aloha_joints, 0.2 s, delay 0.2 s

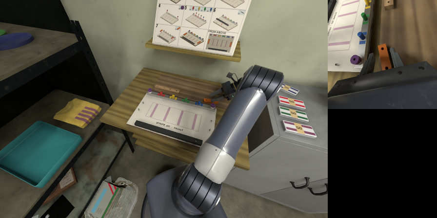R joints 54 57 56 41 96 53, 475 -319 51, 29 70 -65, 92 -39 -1, 42. Torso joints 379. Base. Camera 15 130 601, 63 -18 -76, -28 -96 0
[0.936, 1.000, 0.970, 0.712, 1.674, 0.928, 0.39, 0.379, 0.000, 0.000, 0.000]

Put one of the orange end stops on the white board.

[0.937, 1.029, 0.977, 0.714, 1.644, 0.898, 0.39, 0.379, 0.000, 0.000, 0.000]
